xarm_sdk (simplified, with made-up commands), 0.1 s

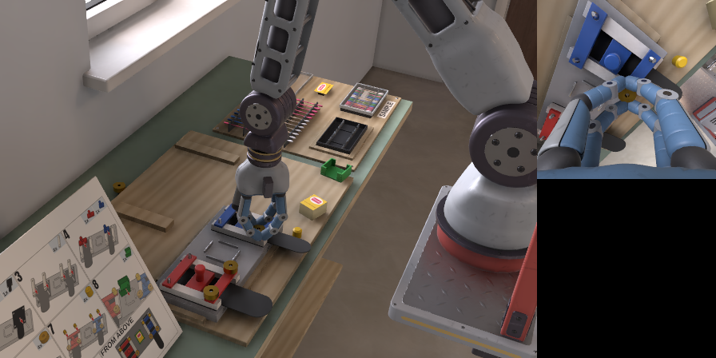R 648 13 70, 1 0 -100, -81 -58 -1, 0, tips 19 -6 146, 18 4 147, -18 7 146, -18 -3 146. Camera 245 1003 899, 30 -77 -56, -91 -40 6
arm.set_servo_cartesian([647.8, 13.0, 69.7, -179.5, 0.0, -54.2])
arm.set_gripper_position(0)
arm.move_thumb(18.9, -6.1, 146.1)
arm.move_index(18.4, 3.8, 146.5)
arm.move_middle(-18.4, 6.7, 146.5)
arm.move_ring(-18.4, -3.4, 145.8)

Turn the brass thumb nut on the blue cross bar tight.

arm.set_servo_cartesian([647.8, 13.2, 69.8, -179.5, -0.1, -54.1])
arm.move_thumb(17.9, -1.2, 142.1)
arm.move_index(18.4, -4.2, 140.6)
arm.move_middle(-18.4, -2.3, 140.5)
arm.move_ring(-18.4, 3.6, 140.8)
